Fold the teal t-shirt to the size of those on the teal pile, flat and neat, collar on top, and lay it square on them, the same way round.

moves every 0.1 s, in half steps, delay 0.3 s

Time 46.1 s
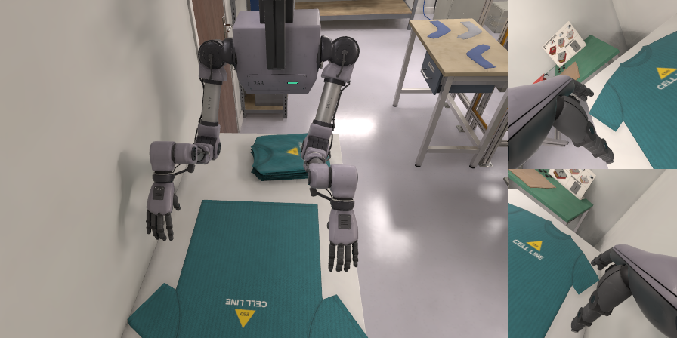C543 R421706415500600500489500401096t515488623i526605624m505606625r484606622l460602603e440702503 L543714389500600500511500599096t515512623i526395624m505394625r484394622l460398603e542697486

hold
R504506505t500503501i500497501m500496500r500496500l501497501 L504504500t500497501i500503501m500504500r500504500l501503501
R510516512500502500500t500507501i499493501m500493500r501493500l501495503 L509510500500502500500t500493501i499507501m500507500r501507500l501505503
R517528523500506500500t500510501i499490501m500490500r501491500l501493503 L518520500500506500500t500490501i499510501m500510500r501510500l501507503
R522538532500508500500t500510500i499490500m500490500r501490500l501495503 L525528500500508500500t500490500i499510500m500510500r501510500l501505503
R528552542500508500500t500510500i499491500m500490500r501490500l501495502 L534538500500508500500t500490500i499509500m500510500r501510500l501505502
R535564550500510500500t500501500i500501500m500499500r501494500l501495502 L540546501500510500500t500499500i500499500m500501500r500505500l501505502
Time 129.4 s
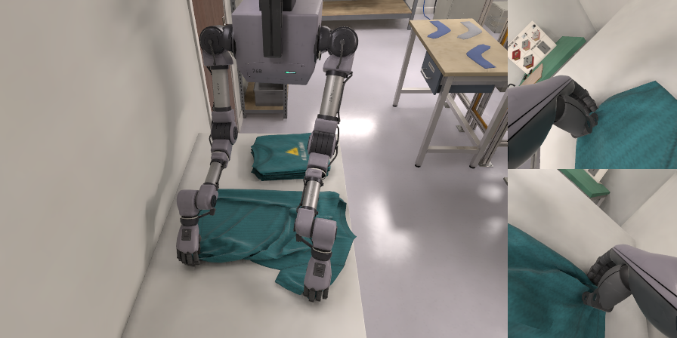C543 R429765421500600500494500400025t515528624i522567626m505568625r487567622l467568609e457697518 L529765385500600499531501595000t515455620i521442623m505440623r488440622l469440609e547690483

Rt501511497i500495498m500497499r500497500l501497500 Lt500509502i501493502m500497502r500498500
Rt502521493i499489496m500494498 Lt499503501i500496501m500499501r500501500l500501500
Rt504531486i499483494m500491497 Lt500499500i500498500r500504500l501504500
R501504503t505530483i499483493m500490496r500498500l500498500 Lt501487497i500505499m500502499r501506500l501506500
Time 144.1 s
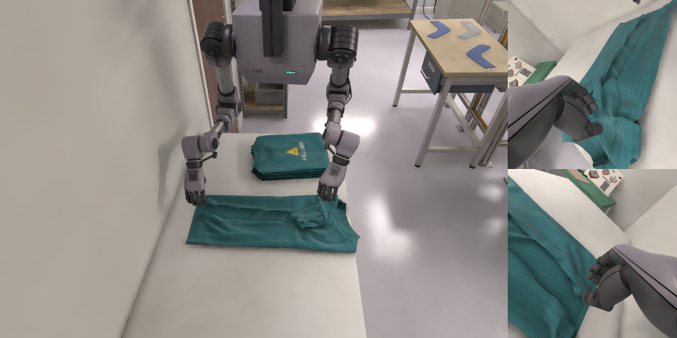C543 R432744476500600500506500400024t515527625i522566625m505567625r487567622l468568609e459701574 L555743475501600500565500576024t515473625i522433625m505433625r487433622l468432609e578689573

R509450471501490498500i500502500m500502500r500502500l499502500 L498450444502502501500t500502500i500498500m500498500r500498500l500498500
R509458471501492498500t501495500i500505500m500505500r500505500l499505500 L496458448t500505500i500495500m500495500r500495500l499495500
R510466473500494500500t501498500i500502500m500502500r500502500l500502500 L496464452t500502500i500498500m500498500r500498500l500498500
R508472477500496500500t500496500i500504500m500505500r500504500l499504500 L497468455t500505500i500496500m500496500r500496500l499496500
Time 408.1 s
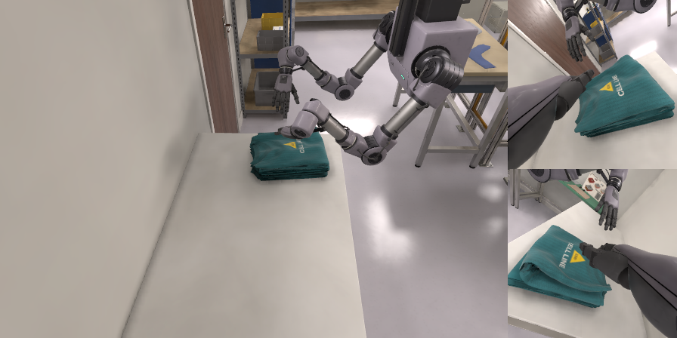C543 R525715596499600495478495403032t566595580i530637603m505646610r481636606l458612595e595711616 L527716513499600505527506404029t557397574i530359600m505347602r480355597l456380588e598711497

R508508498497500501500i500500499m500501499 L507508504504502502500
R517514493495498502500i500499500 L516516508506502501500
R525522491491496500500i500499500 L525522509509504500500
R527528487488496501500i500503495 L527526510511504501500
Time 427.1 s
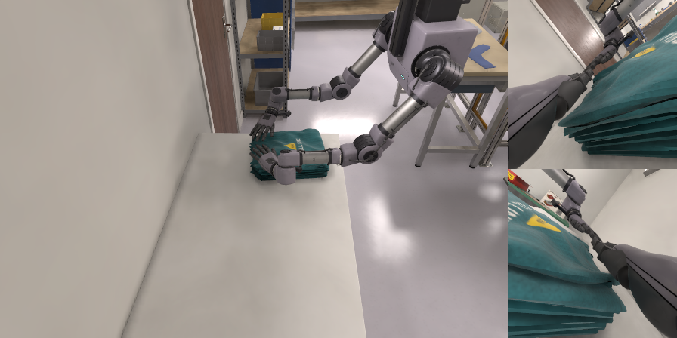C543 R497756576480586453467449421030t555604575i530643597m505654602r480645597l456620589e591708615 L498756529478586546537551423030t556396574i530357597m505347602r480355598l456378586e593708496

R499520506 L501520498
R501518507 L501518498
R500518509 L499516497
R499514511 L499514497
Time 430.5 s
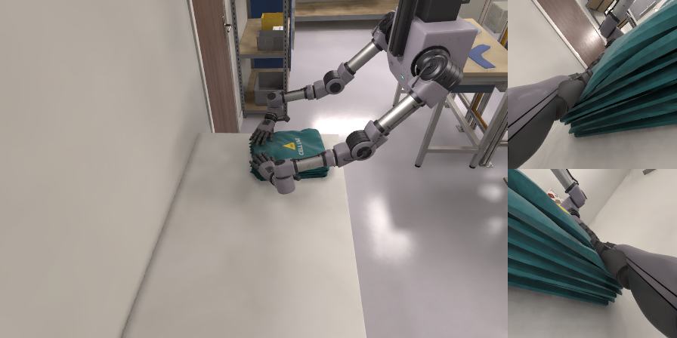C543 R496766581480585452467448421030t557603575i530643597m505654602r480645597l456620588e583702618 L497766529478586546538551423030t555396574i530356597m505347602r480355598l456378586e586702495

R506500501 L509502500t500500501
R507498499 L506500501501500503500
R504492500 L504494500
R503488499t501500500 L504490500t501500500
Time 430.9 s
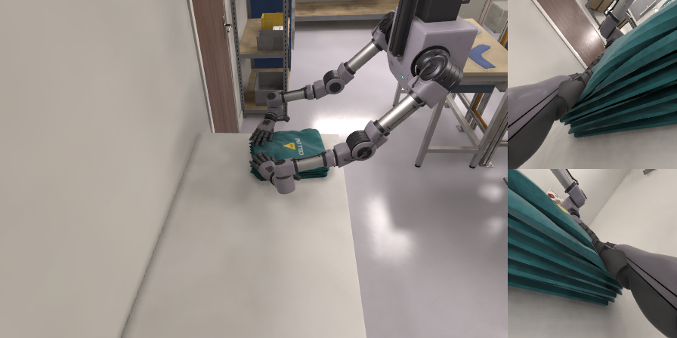C543 R496766581480586452467448421029t554604574i530643597m505654602r480645597l456620588e583702618 L498766529478586546538551423030t555396574i530356597m505347602r480355598l456378586e587703495

R503484499500498500500t502500500 L504484500t502500499
R503478499 L504478500t500500499
R504472502t501499500 L504474500499502502500t498499500
R505470503503500499500t497501500 L505470498t499500500
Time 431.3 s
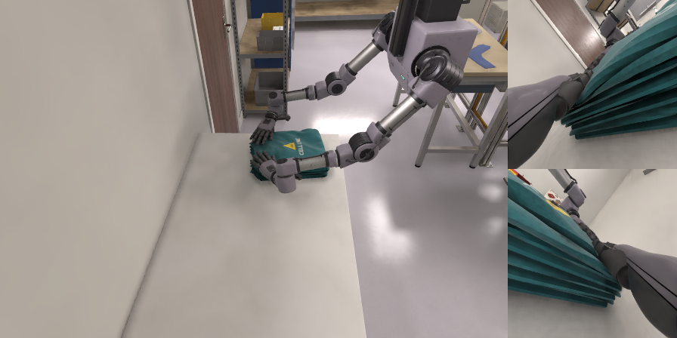C543 R497765581480586452467448421029t554604574i530643597m505654602r480645597l456620588e586704618 L499765529477586546537552423030t555396575i530356597m505347602r480355598l456378586e589705495

R507464508504498497500 L508464493496502498500
R507456517506498497500t496502500l500499501 L509456482493502496500t501500500
R508448527509496496500t501500500l500502497 L510446473491504495500
R511442531512496495500 L512444468489504494500
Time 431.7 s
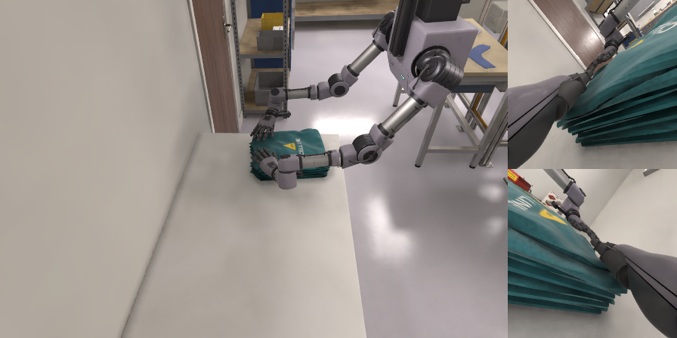C543 R498759581480586453467449420030t556604574i530643597m505654602r480645597l456620588e589707618 L500759529477586546536552422029t555396574i530356597m505347602r480355598l456378586e593708495

R514438533514496496500t499500500 L515438467488504493500
R516440529514496496500t502499500 L519440472486504493500
R518442525514496494500t502499500 L521442477486504493500
R520442522515498492500 L522442480486502493500
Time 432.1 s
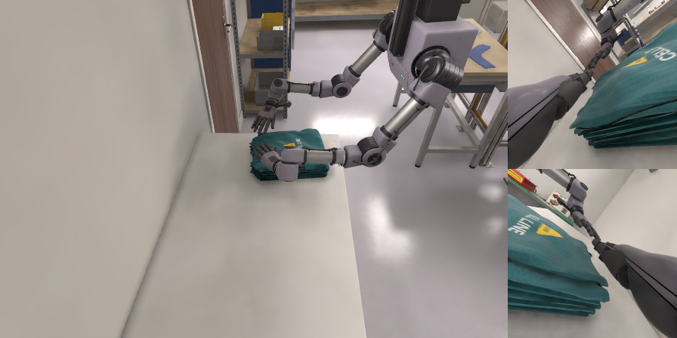C543 R500748587484590459468456416029t554605574i530643597m505654602r480645597l456619589e593709620 L502748523481589541536545418030t556396574i530356597m505347602r480355598l456378586e597710493

R523444517514498494500 L522444480486502493500
R524448515514498494500 L525446482485502494500
R523452512514498494500 L525452484485502494500
R523454512514498494500 L523456487488502493500
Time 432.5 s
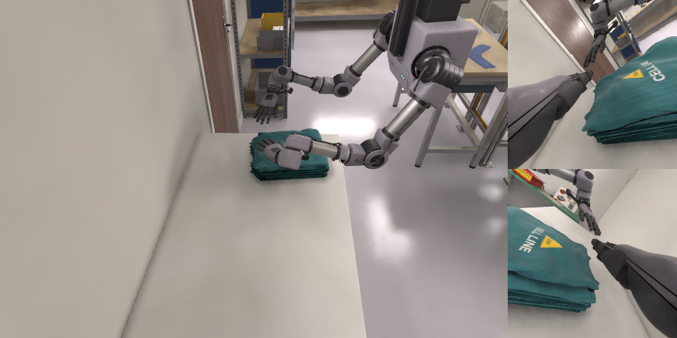C543 R504735593488594468468466411029t556604574i530643597m505654602r480645597l456620588e594710623 L507736517486594532536534413030t556396574i530356597m505347602r480355598l456378586e598710491

R522460509512498495500 L520458488489502494500
R519466508509498496500 L519464490489502494500
R517468507509498496500 L518468491489502494500
R515470506509498496500 L517472493491502495500
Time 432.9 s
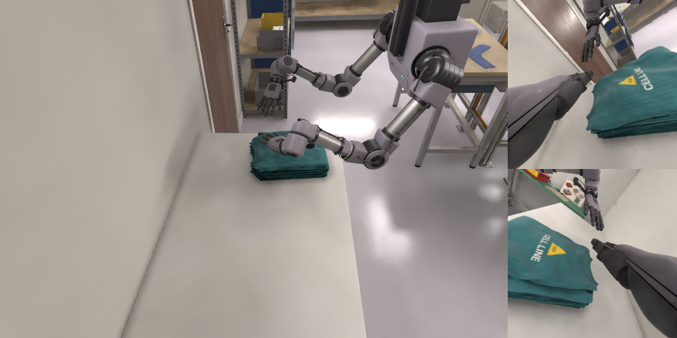C543 R510725596492597479468477408030t556604574i530643597m505654602r480645597l456620588e594709623 L512725513490597522536524410030t556396574i530356597m505347602r480355598l456378586e598710490

R512478504506500497500 L512480495493502496500
R505490503504500497500 L505490498496500498500
hold
hold
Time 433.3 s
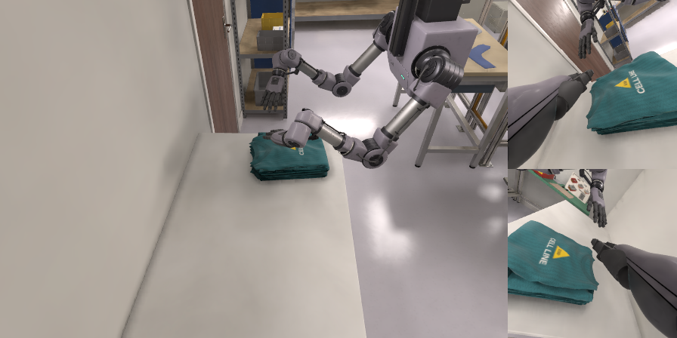C543 R514718598495599485469485406030t556604574i530643597m505654602r480645597l456620588e593709622 L516718511494599514536516408030t556396574i530356597m505347602r480355598l456378586e596709491

hold
Lt503502501i500502502
Lt518519512i499510511m500507507r500502502
Lt521548530i498518517m500517515r501510509l501503504
Lt499575543i497526520m500533519r502520515l502510510
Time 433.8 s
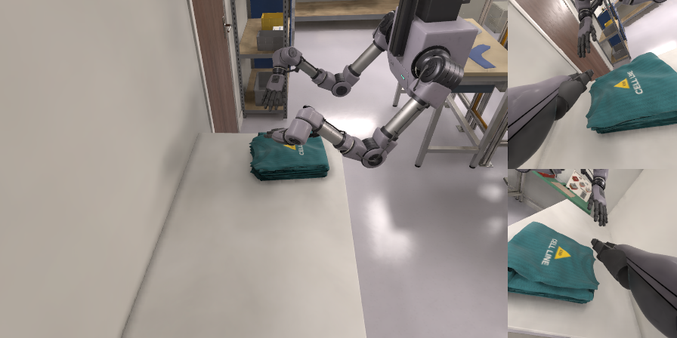C543 R514717598496599487469486406030t556604574i530643597m505654602r480645597l456620588e592708622 L517717511494599513536514408030t556396574i530356597m505347602r480355598l456378586e596709491

Lt455588538i497526516m500534515r503526517l503512512
Lt442567519i498519510m500524508r502524513l503512510
Lt460537503m500514502r502518508
Lt485518497l501505503
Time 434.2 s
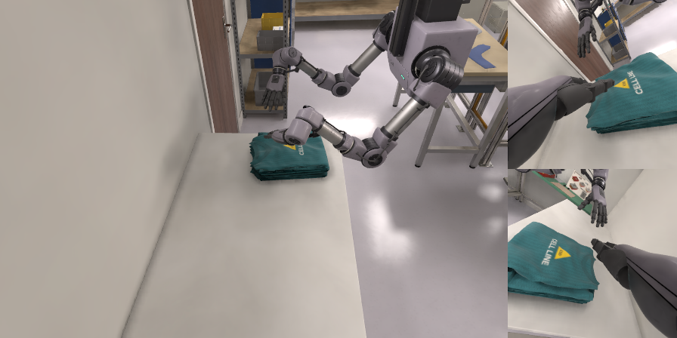C543 R514717598496599487469486406030t556604574i530643597m505654602r480645597l456620588e592708622 L517717511494599513536514408057t576442605i528375614m505366618r481366607l457382591e596709491

Lt492507498m500503500l501504503
Rt503498501i500499501l500500499 Ll501504503
Rt518481511i499491510m500493506r500498502
Rt521453530i497479519m500479516r501489511l500499500 Ll500501501
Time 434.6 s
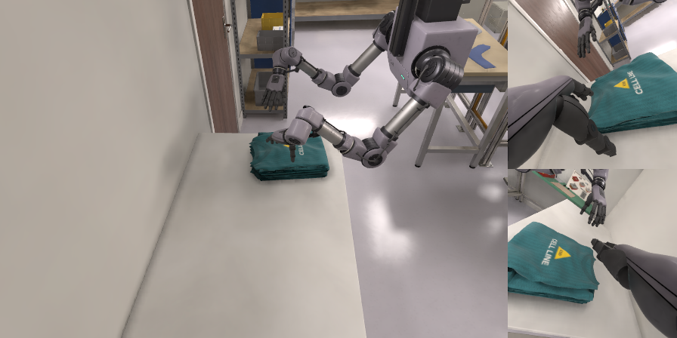C543 R514717598496599487469486406030t556604574i530643597m505654602r480645597l456620588e592708622 L517717511494599513536514408096t521509624i526394624m505393625r484393621l459394601e596709491

Rt499425544i497471522m500466519r503476518l501495505
Rt456412538i497473516m500466514r503471518l502489509
Rt442431519i498483508m500478507r502476512l503487510
Rt461462503m500488503r501485506
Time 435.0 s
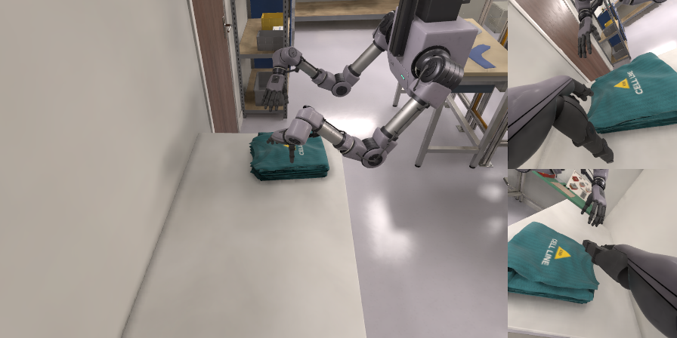C543 R514717598496599487469486406040t573584587i529633608m505644610r480641602l457617591e592708622 L517717511494599513536514408096t515512623i526394624m505394625r484394621l460398603e596709491

Rt485483497
Rt492494498
Rm500499500
B497500500
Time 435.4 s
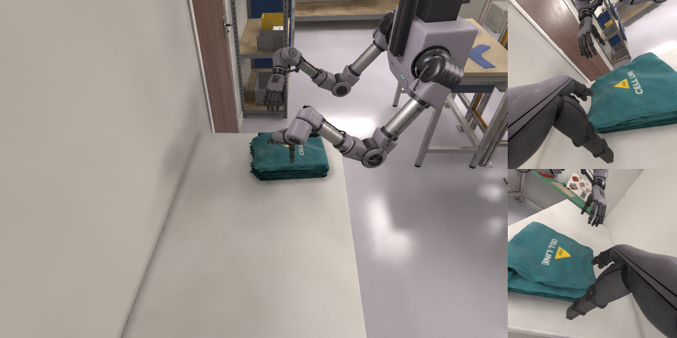C543 R514717598496599487469486406096t523494625i526606624m505609625r484609621l460604602e592708622 L517717511494599513536514408096t515512623i526394624m505394625r484394621l461399604e596709491

B487500500
B472500500
B459500500
B448500500
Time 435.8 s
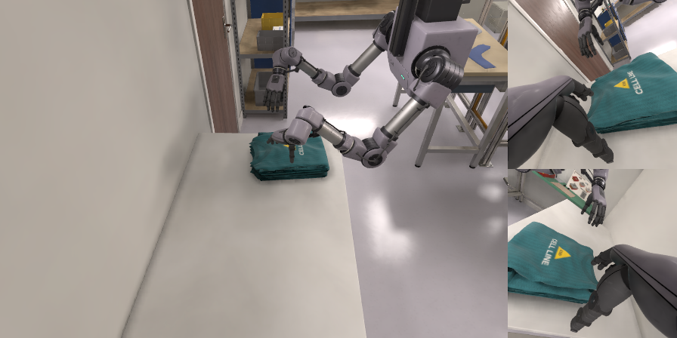C543 R514717598496599487469486406096t516488623i526606624m505606625r484606622l460603603e592708622 L517717511494599513536514408096t515512623i526394624m505394625r484394621l461399604e596709491

B441500500
B439500500
B442500500
B447500500
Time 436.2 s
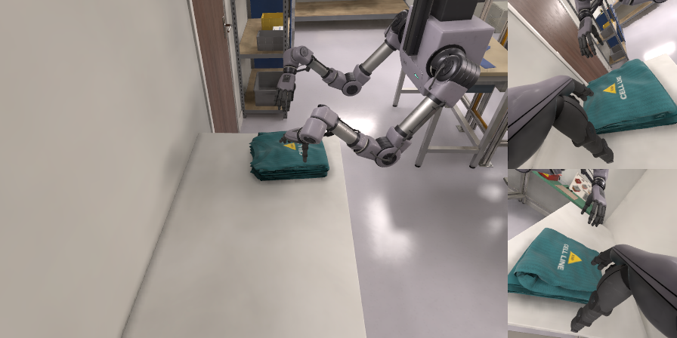C543 R530717599496599487469486406096t516488623i526606624m505606625r484606622l460603603e608708622 L533717511494599513536514408096t515512623i526394624m505394625r484394621l461399604e612709491

B456500500
B470500500
B485500500
hold
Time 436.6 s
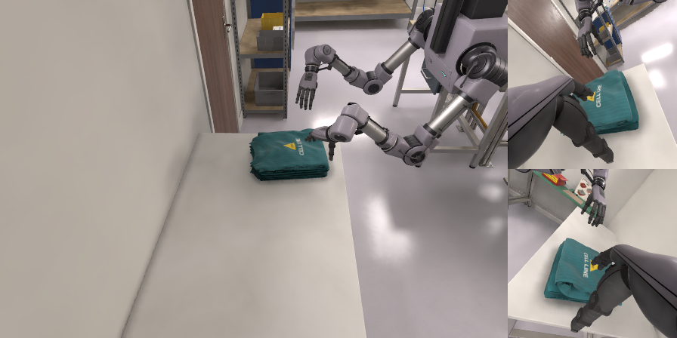C543 R556717599496599487469486406096t516488623i526606624m505606625r484606622l460603603e633708623 L558717512494599513536514408096t515512623i526394624m505394625r484394621l461399604e637709492

hold
hold
hold
hold
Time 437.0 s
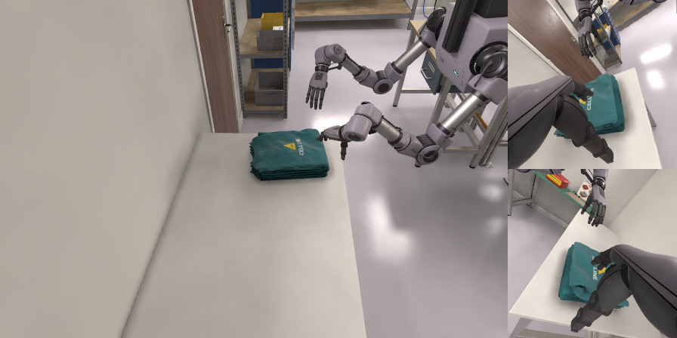C543 R564717600496599487469486406096t516488623i526606624m505606625r484606622l460603603e642708623 L567717512494599513536514408096t515512623i526394624m505394625r484394621l461399604e646709492

hold
hold
hold
hold
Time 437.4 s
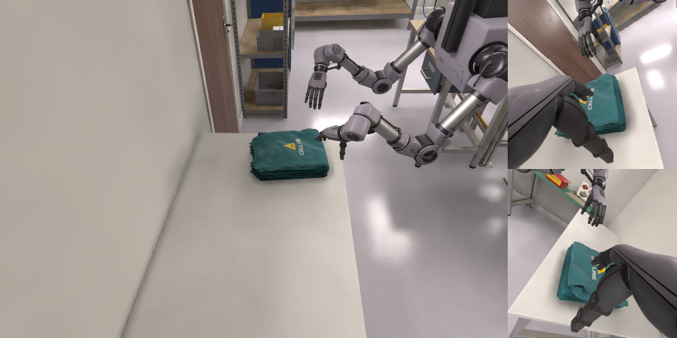C543 R564717600496599487469486406096t516488623i526606624m505606625r484606622l460603603e641708623 L566717512494599513536514408096t515512623i526394624m505394625r484394621l461399604e645709492

hold
hold
hold
hold
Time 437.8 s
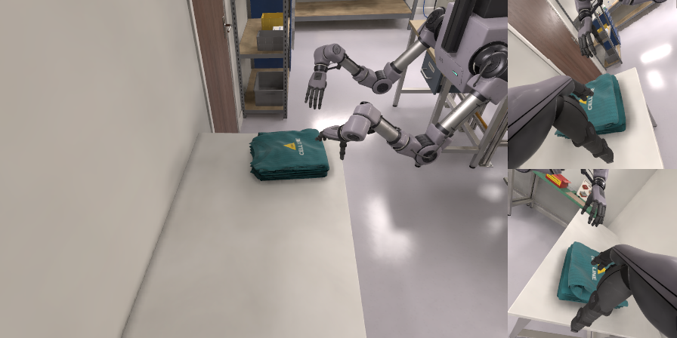C543 R564717600496599487469486406096t516488623i526606624m505606625r484606622l460603603e641708623 L566717512494599513536514408096t515512623i526394624m505394625r484394621l461399604e645709492

hold
hold
hold
hold
